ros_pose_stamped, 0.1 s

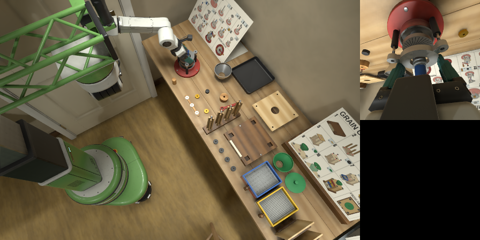R 785 211 112, 49 -6 -87, 11 99 0, 81. Base. Camera 390 -516 1203, 14 34 -93, 88 -48 -4
pose: {position: {x: 0.7852, y: 0.2113, z: 0.1116}, orientation: {x: 0.055, y: 0.965, z: -0.015, w: 0.257}}
gripper: {position: 0.0811}
base: {forward: 0.0000, left: 0.0000, turn_left: 0.000}

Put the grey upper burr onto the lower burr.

pose: {position: {x: 0.7851, y: 0.2110, z: 0.1034}, orientation: {x: 0.058, y: 0.965, z: -0.016, w: 0.257}}
gripper: {position: 0.0711}
